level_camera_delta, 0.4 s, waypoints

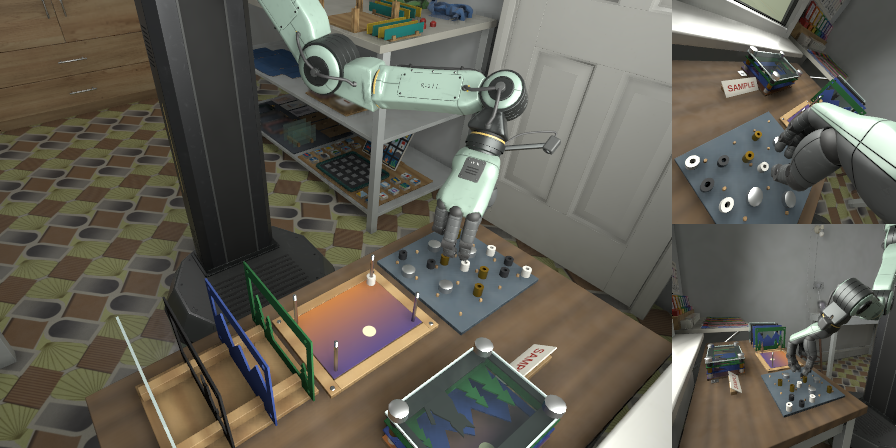R 231 515 610, 0 100 0, -56 0 -83, 20, tips 20 36 149, 31 76 150, 8 76 149, -14 48 79. Base. Camera 1304, 0 61 79, 100 -1 0

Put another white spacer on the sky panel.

R518509504500520500500t500500500i500500500m500500500r500500500 B500500500
